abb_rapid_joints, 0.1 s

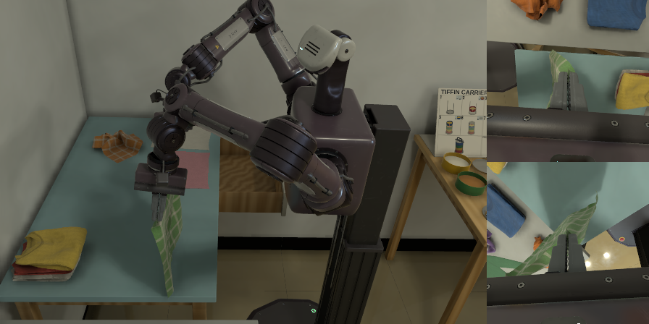R joints 146 22 -124 106 -43 40 42, 470 -7 1169, 12 29 -95, -59 -75 -30, 2. L joints 152 37 -132 110 -81 33 60, 461 245 1168, 13 15 -98, 99 4 13, 2. Torso joints 748. Base. Camera 282 1024 1868, -2 -82 -57, -100 -1 4
T_ROB_R: MoveAbsJ [146.3,22.3,-124.4,106.4,-43.3,40.4,41.8], vmax, fine, tool0;
T_ROB_R: g_MoveTo 1.8;
T_ROB_L: MoveAbsJ [152.0,37.1,-131.6,110.2,-81.3,32.8,60.2], vmax, fine, tool0;
T_ROB_L: g_MoveTo 1.7;
Set_torso [747.7];
Set_base [0.0,0.0,0.0];

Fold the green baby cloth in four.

T_ROB_R: MoveAbsJ [147.4,21.7,-125.6,106.8,-42.4,40.8,34.8], vmax, fine, tool0;
T_ROB_R: g_MoveTo 0.0;
T_ROB_L: MoveAbsJ [152.1,37.4,-131.5,110.7,-81.4,32.7,60.3], vmax, fine, tool0;
T_ROB_L: g_MoveTo 3.0;
Set_base [-0.1,0.1,0.0];
